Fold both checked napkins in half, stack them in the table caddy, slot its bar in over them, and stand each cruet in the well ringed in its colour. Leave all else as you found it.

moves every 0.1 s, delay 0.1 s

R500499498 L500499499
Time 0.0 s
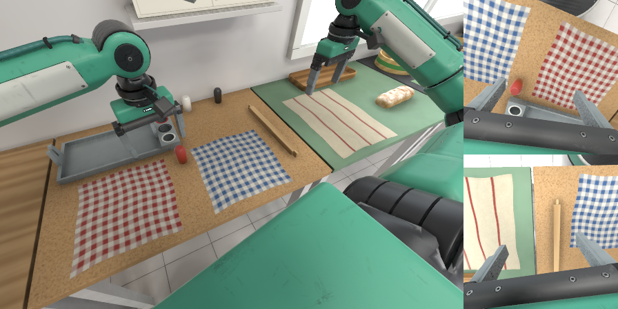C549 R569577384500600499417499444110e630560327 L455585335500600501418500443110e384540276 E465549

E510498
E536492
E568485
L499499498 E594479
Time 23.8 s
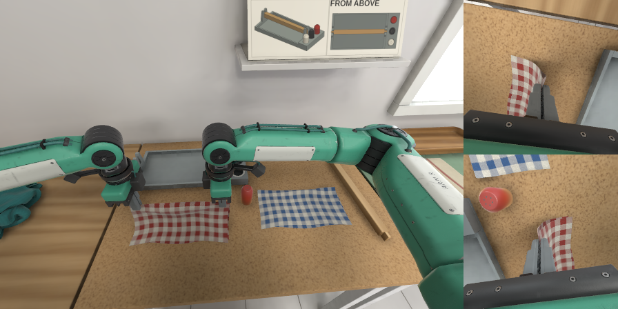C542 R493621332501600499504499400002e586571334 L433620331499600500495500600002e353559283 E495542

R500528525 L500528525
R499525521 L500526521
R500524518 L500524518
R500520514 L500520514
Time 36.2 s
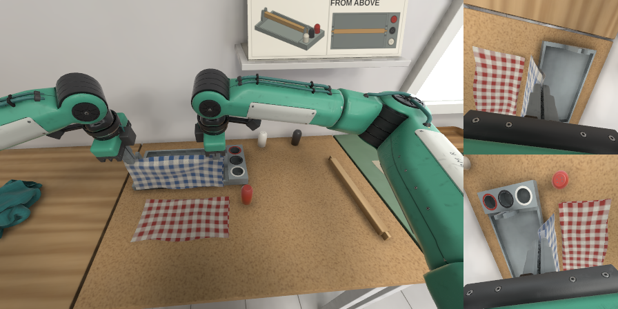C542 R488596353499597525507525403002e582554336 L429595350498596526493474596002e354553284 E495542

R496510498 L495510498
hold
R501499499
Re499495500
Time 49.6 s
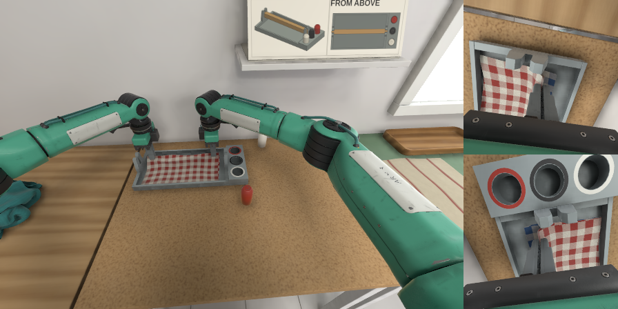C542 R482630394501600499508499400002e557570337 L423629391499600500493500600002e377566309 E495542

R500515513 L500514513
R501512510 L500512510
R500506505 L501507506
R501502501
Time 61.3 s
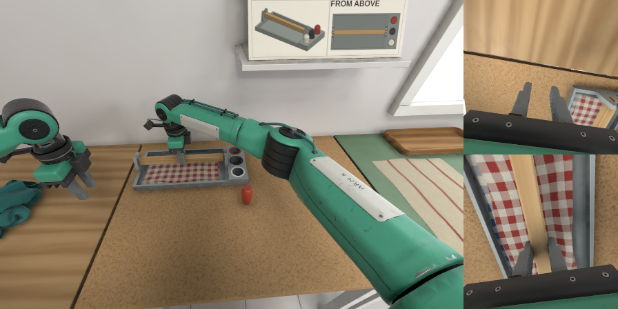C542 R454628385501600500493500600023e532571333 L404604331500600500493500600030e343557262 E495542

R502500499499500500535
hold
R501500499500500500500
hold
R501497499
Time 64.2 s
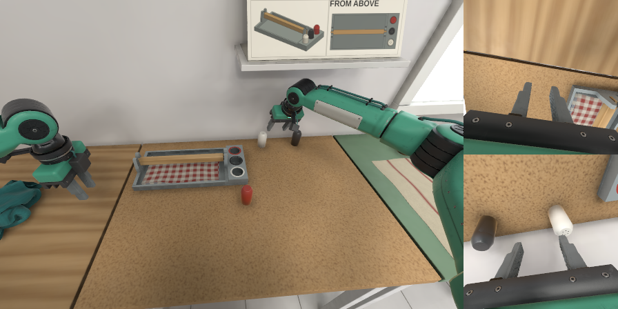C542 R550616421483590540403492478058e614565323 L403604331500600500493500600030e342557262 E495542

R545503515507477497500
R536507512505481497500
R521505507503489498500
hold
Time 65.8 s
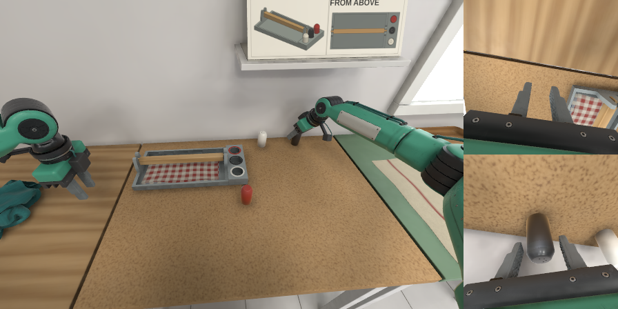C542 R570630427472587541417500444058e620573318 L403604331500600500493500600030e342557262 E495542

R501499499500500500470
hold
hold
hold
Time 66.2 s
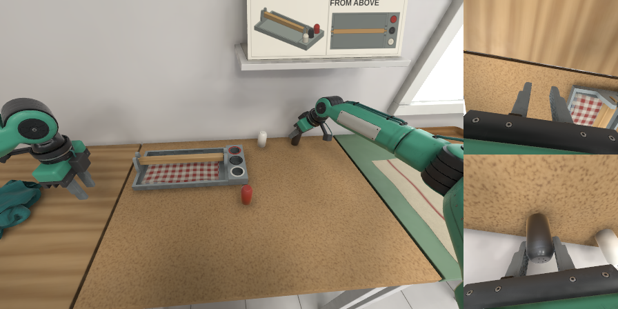C542 R570630427472587541417500444037e620573318 L403604331500600500493500600030e342557262 E495542

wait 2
R498489498
R494481495500498500500
R479480487500491500500
R463487478500484500500
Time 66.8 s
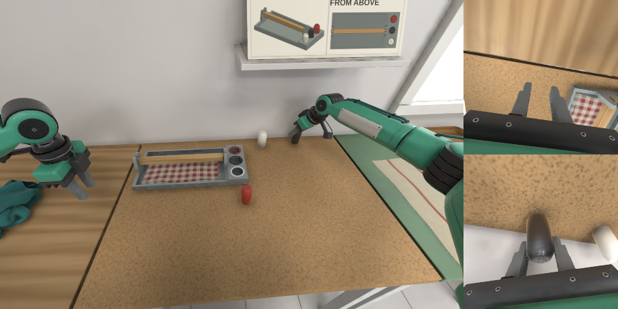C542 R569627427472587541418500443037e621572317 L403604331500600500493500600030e342557262 E495542

R453490474500480500500
R451492472500479500500e492500506
R451493471500479500500e491499506
R452493471500479500500e488501508
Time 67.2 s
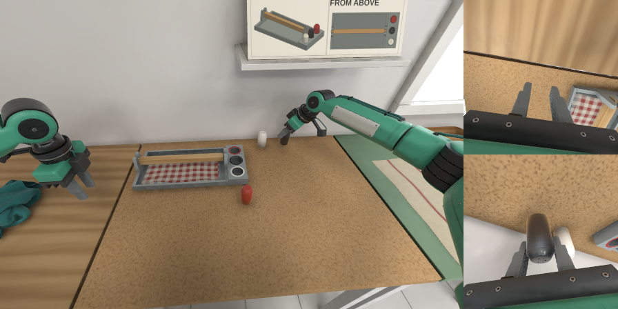C542 R551622417462587532436500423037e620571318 L403604331500600500493500600030e342557262 E495542

R451493471500478500500e484501511
R451493471499478500500
R452492471499479500500
R452492471500479501500
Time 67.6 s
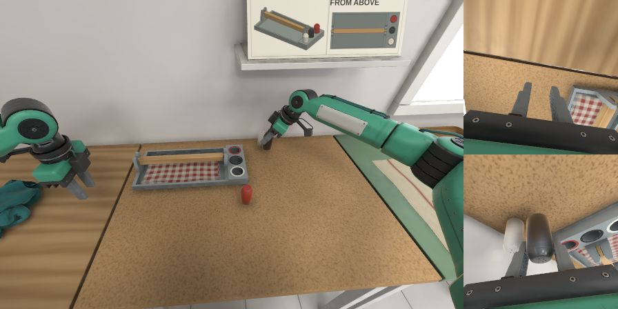C542 R531620405455587518463500407037e615571322 L403604331500600500493500600030e342557262 E495542

R452493470500479501500
R453494471500479500500e474499513
R459498474500481500500
R467501479500485500500
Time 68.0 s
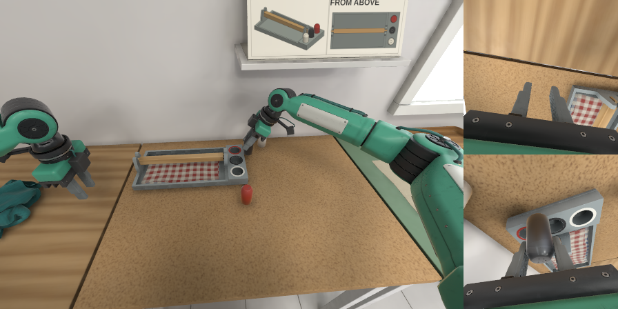C542 R510617393451587503493500400037e605572327 L403604331500600500493500600030e342557262 E495542

R482502488500492500500
R494499495500497501500
hold
hold
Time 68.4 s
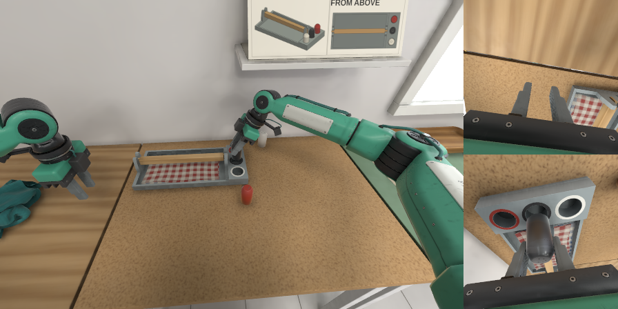C542 R501618388451587496507500400037e600573329 L403604331500600500493500600030e342557262 E496542

hold
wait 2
R502499500
hold
hold
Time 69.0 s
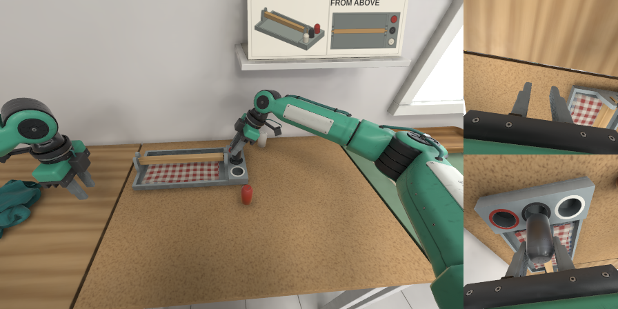C542 R501618388451587496507499400037e600573329 L403604331500600500493500600030e342557262 E495542

hold
R501506499
R501513499
R501517499
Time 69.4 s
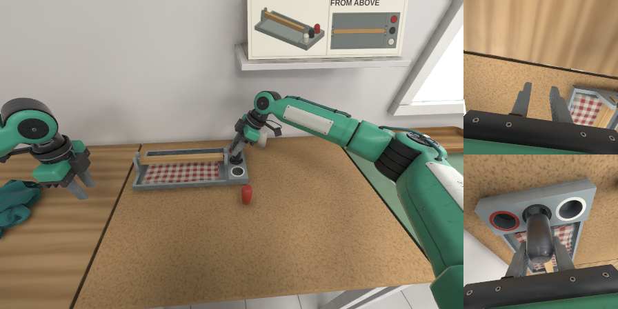C542 R501620388451587496507499400037e600573329 L403604331500600500493500600030e342557262 E495542

R501516499
R501515499
R501514499
R501508499
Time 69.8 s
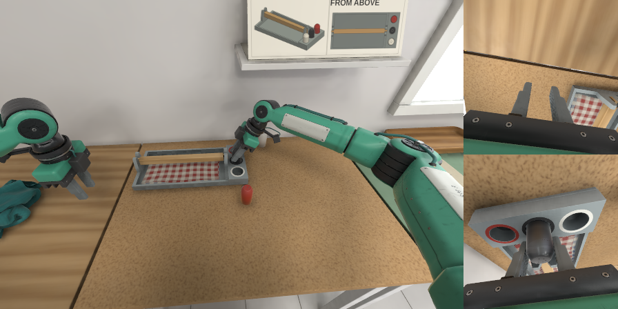C542 R501627388450587496507499400037e599577329 L403604331500600500493500600030e342557262 E495542

hold
R501501499
R501501499500500499500
hold
R501501499500500500521
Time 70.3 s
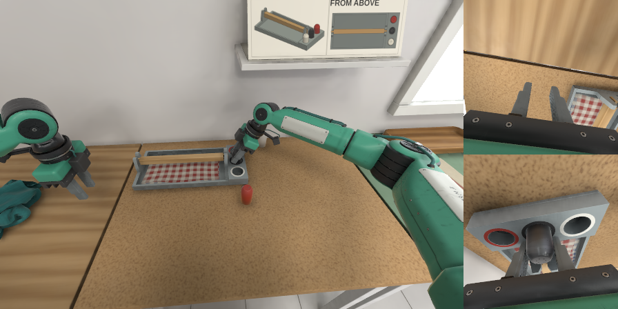C542 R501628388451587496507500400037e599578329 L403604331500600500493500600030e342557262 E495542

hold
hold
hold
R500497499
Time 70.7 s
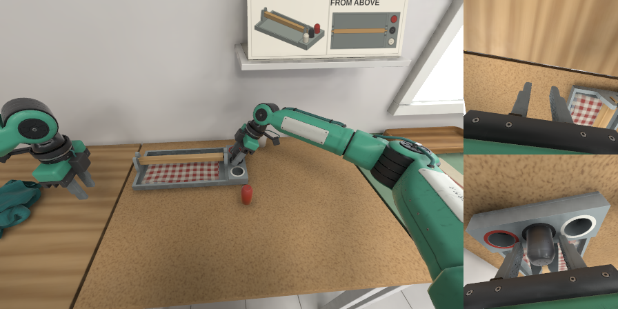C542 R501629388451587496507500400058e599579328 L403604331500600500493500600030e342557262 E495542

R500491499e498493502
R502484499500501500500
R511478501500505499500
R522478502499510497500
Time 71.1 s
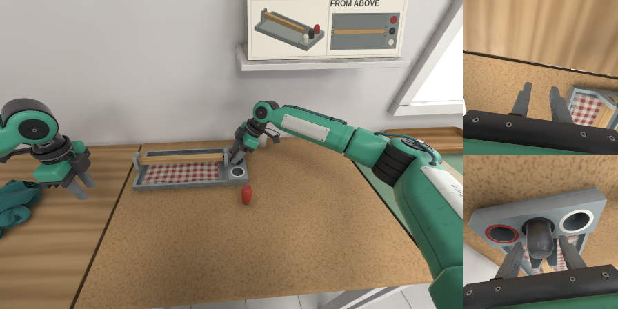C542 R501626388451587496507500400058e600577329 L403604331500600500493500600030e342557262 E495542

R538483505498518496500
R549492508497524495500
R551497513497527494500e525486489
R545496519497527493500
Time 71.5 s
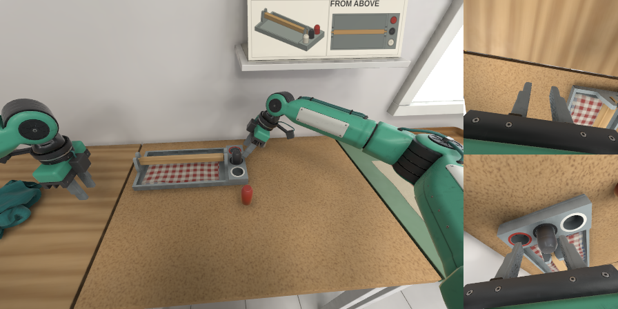C542 R515619390456590505483497402058e610572325 L403604331500600500493500600030e342557262 E496542

R535496527497527493500
R525496535497528493500
R515497544497528493500
R507497550497527493500
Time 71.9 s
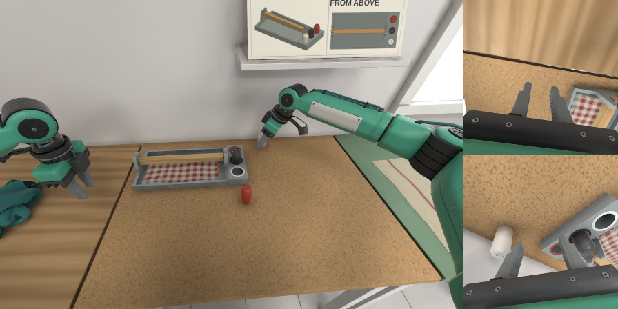C542 R531618402470594517445497417058e612566324 L403604331500600500493500600030e342557262 E495542

R503501547497524494500e453491521
R502503538498519495500
R502502521500511497500
R500500507501504499500
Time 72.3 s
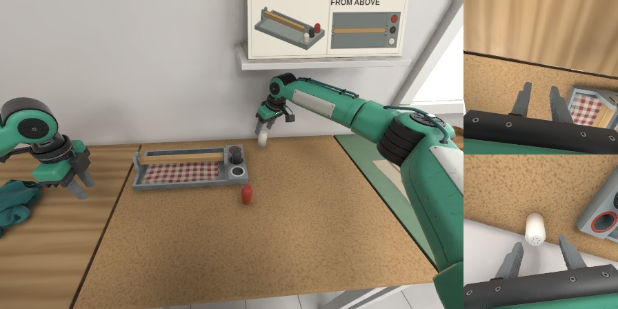C542 R533618421485597520419500441058e595562332 L403604331500600500493500600030e342556262 E496542

hold
hold
hold
hold
